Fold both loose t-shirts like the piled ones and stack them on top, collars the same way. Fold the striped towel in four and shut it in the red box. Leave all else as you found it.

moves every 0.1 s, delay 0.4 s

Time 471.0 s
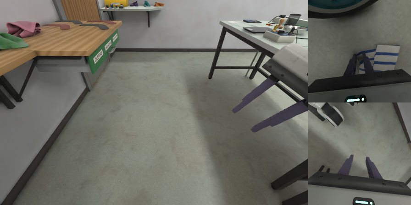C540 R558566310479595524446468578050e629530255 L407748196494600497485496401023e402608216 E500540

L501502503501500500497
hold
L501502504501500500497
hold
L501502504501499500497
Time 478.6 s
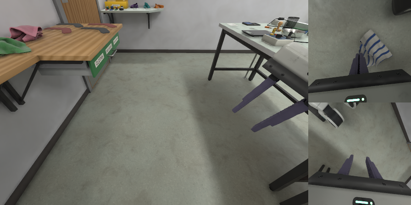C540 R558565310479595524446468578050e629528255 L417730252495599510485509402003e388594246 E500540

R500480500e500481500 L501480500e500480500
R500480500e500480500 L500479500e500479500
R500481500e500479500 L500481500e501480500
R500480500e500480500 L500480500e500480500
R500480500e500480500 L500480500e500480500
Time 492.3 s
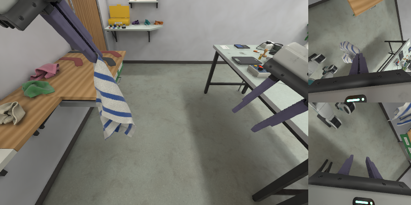C540 R558566310479595524446469578050e630530255 L466530326520587545535451580003e391514281 E500540

Le501495497
hold
hold
hold
hold
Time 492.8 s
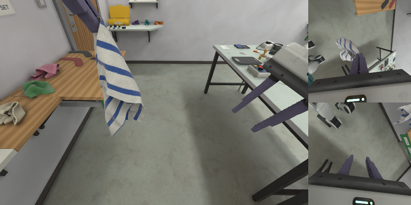C540 R558566310479595524446468578050e630530255 L471515325522584550508447584003e396501277 E500540

hold
hold
hold
hold
hold
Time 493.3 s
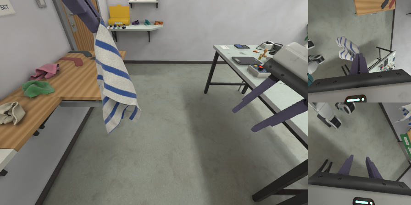C540 R558566310479595524446468578050e630530255 L471516326522584550509447584003e396501277 E500540

hold
hold
hold
hold
hold
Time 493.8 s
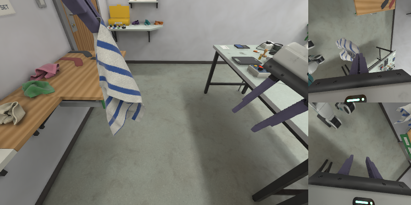C540 R558566310479595524446468578050e630530255 L471516326522584550509447584003e396502277 E500540

hold
hold
hold
hold
hold
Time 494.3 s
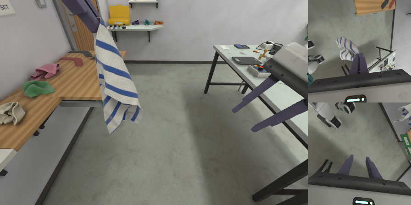C540 R558566310479595524446468578050e630530255 L471516326522584550509447584003e396502277 E500540

hold
hold
hold
hold
hold
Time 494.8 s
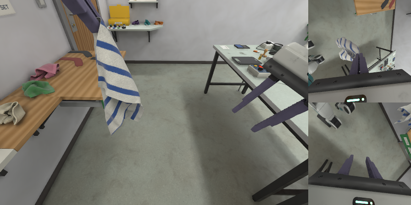C540 R558566310479595524446468578050e630530255 L471516326522584550509447584003e396502277 E500540

hold
hold
hold
hold
hold
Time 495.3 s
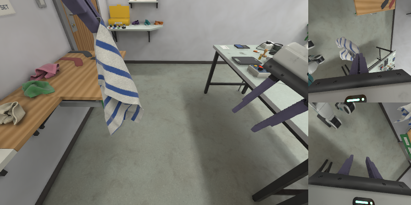C540 R558566310479595524446468578050e630530255 L471516326522584550509447584003e396502277 E500540

hold
hold
hold
hold
hold
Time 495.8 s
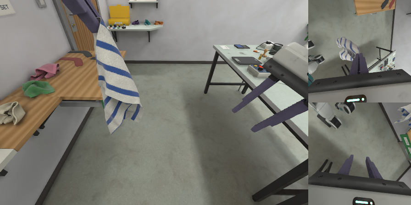C540 R558566310479595524446468578050e630530255 L471516326522584550509447584003e396502277 E500540

hold
hold
hold
hold
hold
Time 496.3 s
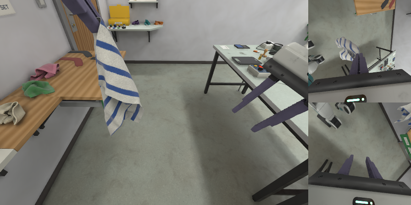C540 R558566310479595524446468578050e630530255 L471516326522584550509447584003e396502277 E500540

hold
hold
hold
hold
hold
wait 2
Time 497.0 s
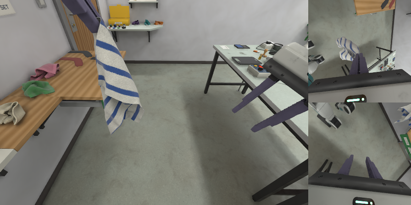C540 R558566310479595524446468578050e630530255 L471516326522584550509447584003e396502277 E500540

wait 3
B495500500
B484500500
L500499498500500500500 B469500500
L500498497 B456500500
B447500500
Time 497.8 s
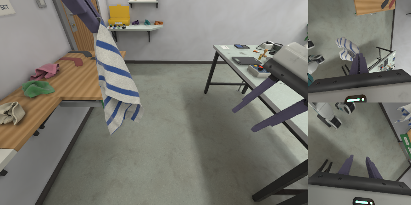C540 R558566310479595524446468578050e630530255 L471516326522584550509447584003e396502277 E500540

B443500500
B443500500
B448500501
B456500501
B468500500
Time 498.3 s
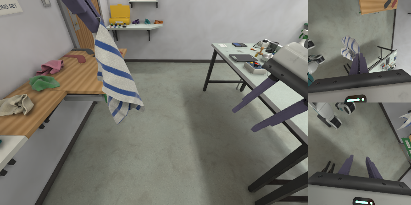C540 R558566310479595524446469578050e630530255 L471516326522584550509447585003e396501277 E500540

B483500500
hold
B502500505
B503500512
B503500519
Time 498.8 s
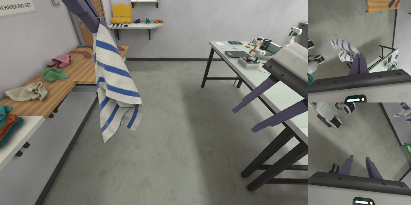C540 R558566310479595524446468578050e630530255 L471515326522583550509447584003e396502278 E500540

B503500525
L499500500 B504500532
L499500500 B505500538
R499500501 B506500544
B506501549
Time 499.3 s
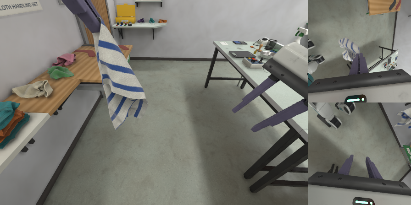C540 R558566310479595524446468578050e630530255 L471516326522584550509447584003e396502277 E500540

B507501554
B508500559
L499500500 B509500564
R500500500 B510501568
L499500500500499500500 B510501571
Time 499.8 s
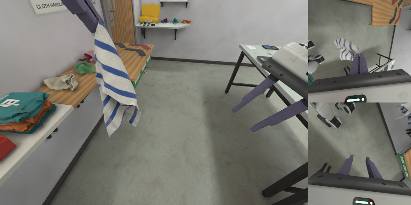C540 R558566310479595524446469578050e628530258 L471516326522584550509447584003e394502275 E500540

B510501574
B511501577
B511501579
B511500581
B511500582
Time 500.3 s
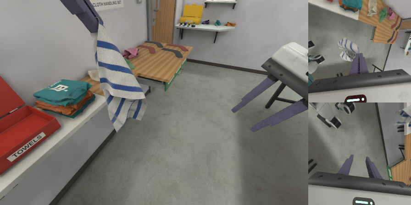C540 R558566310479595524446469578050e629530255 L471516326522584550508447584003e396502277 E500540

B512501583
B512501583
L499500500 B512501582
B511501581
B511501579
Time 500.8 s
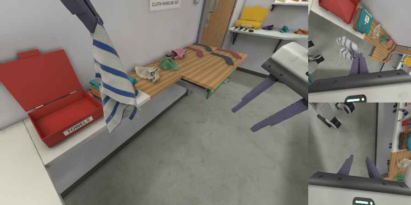C540 R558566310479595524446469578050e629530255 L471516326522584550508447584003e396502277 E500540

B511501577
B511501575
B510501572
B509500568
B509500564
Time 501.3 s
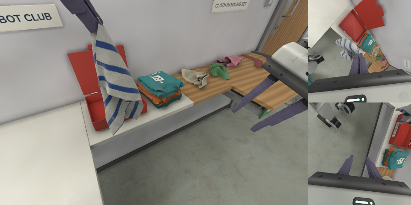C540 R558566310479595524446469578050e629530255 L471516325522584550508447584003e396502277 E500540

B508500560
B508501555
B507501550
L501500500 B506500544
B505500538
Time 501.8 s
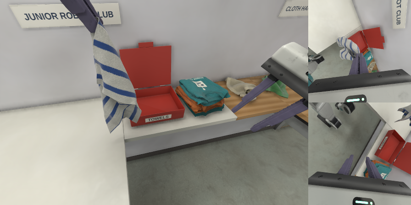C540 R558566310479595524446469578050e629530255 L471515326522584550508447584003e396502277 E500540

B505500532
B504500526
R501500500 B503500520
R501500499 B502500513
R501500499 L501500500 B501500506
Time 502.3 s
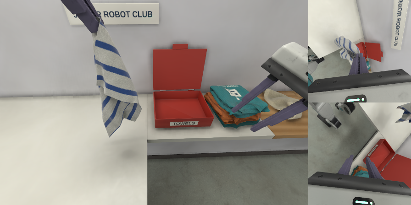C540 R558566310479595524446469578050e629530255 L471516326522584550508447584003e396501277 E500540

hold
hold
hold
L500500500500501500500
hold
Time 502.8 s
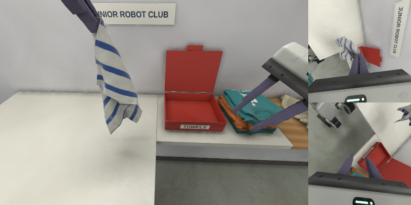C540 R558566310479595524446469578050e630530255 L471516326522584550508447584003e396501277 E500540

hold
hold
hold
hold
hold
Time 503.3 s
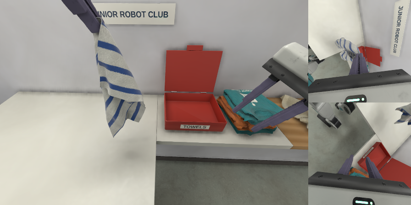C540 R558566310479595524446468578050e630530255 L471516326522584550509447584003e396502277 E500540

hold
hold
hold
hold
hold
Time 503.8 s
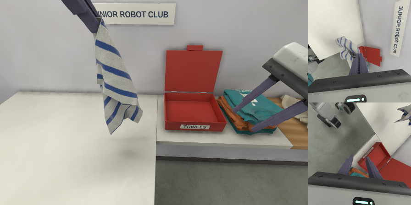C540 R558566310479595524446468578050e630530255 L471516326522584550509447584003e396502277 E500540

hold
hold
hold
hold
hold
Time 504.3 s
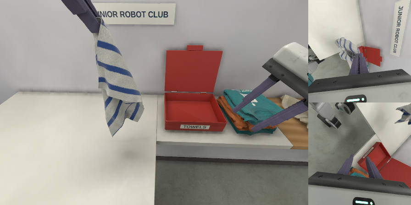C540 R558566310479595524446468578050e630530255 L471516326522584550509447584003e396502277 E500540

hold
hold
hold
hold
hold
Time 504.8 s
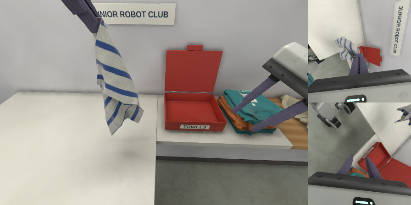C540 R558566310479595524446468578050e630530255 L471516326522584550509447584003e396502277 E500540

hold
hold
hold
hold
hold
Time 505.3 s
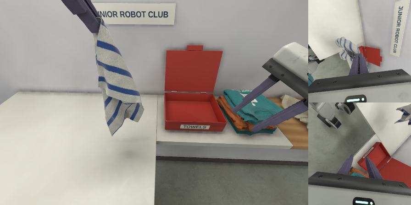C540 R558566310479595524446468578050e630530255 L471516326522584550509447584003e396502277 E500540

hold
hold
hold
hold
hold
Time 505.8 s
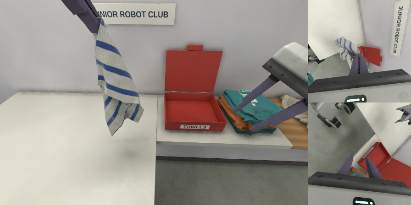C540 R558566310479595524446468578050e630530255 L471516326522584550509447584003e396502277 E500540

hold
hold
hold
hold
hold
hold
